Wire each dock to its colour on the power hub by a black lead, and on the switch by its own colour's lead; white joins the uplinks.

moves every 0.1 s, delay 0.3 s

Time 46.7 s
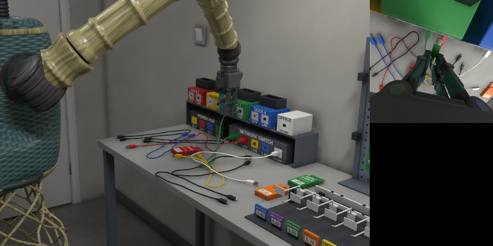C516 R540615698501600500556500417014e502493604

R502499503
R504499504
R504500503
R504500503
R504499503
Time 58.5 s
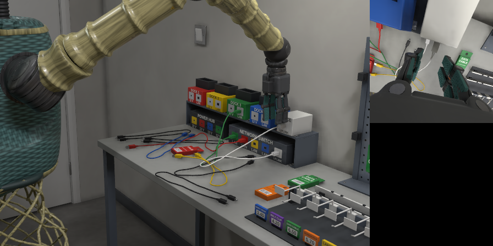C516 R575608650504600502558500419050e506497568

R454513506501469499500e499507479
R459515512501468500500e503510487
R463515514501468500500e506512492
R464514514502468500500
R465514514502468501500
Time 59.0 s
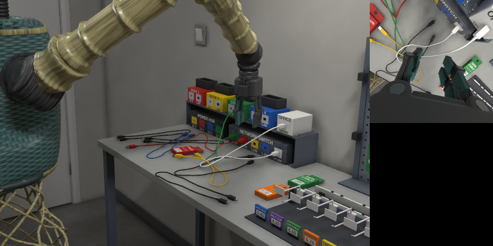C516 R551612647504600506589499455050e500495552

R466514514502468501500
R466515515502468501500e510515500
R465515514502468501500e510515502
R464515515502468501500e510515506
R462516516502468501500e511514510
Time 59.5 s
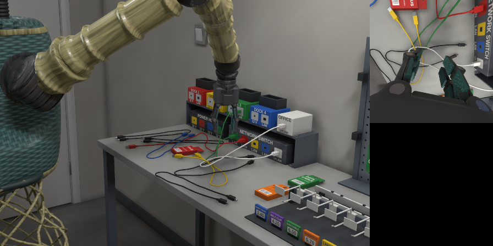C516 R533620655499600509599500514050e504501550

R460517517502468501500e511512515
R459517518502471501500e511510519
R461516516501476502500e510510521
R469512513501483501500e507507518
R480508509501490501500
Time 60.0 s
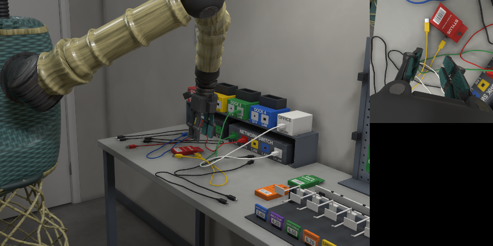C516 R512629663492599509573500568050e509508555

R490504504
hold
R499500500500500500500
hold
R500501500500500500471
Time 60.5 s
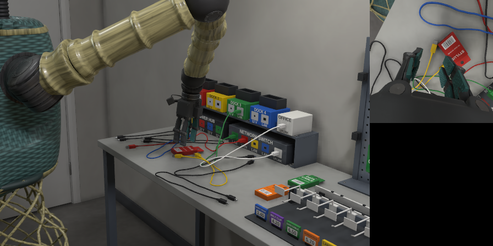C516 R500634668488599508556500583050e513511563

R500507501499501499500
R499517501498501497500
R498529502496501495500
R498536502496502494500e505502537
R499529501
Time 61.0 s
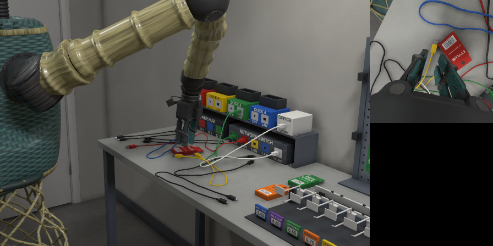C516 R500636668489599507557500582021e513511565

R500516500
R500505500
R499501500
hold
R500500500500500500479
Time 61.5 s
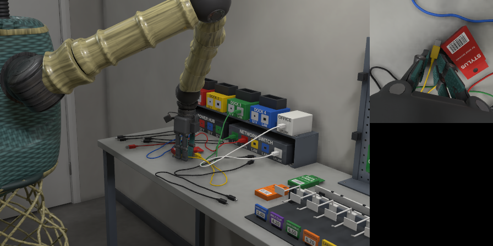C516 R500650669496600503558500581021e515512578

hold
hold
hold
hold
hold
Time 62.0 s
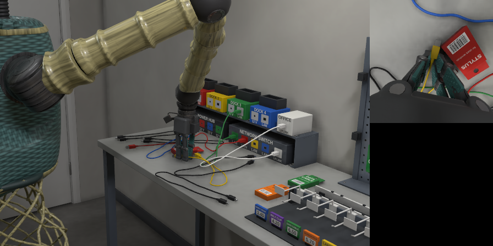C516 R500650669496600503558500581014e515512578

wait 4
R501488501500501500500
R502474500500504500500
R508464499500514501500e490484478
R516462498501525501500e489485473
R525470496502531502500
R530481495502532502500
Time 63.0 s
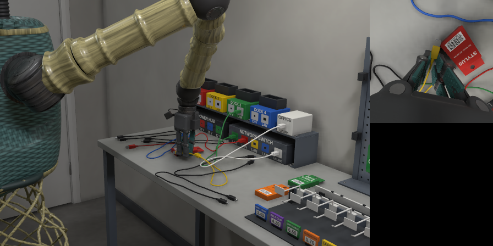C516 R501645669496600503560500580014e513509576

R532492495502532501500
R531496497503532500500e496495492
R530498498503532500500e497496495
R530498499503532500500e496493501
R530499501503532500500e495490508
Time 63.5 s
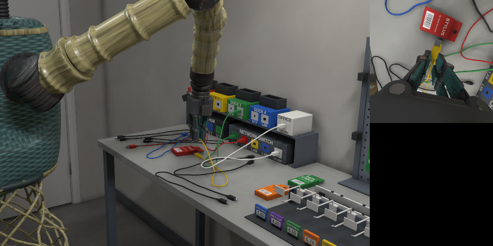C516 R514631666496599510593500537014e509503564

R528499505503532499500e494487514
R528498508502532498500e494486522
R529499511502532498500
R530503515502532498500
R530509517502532498500
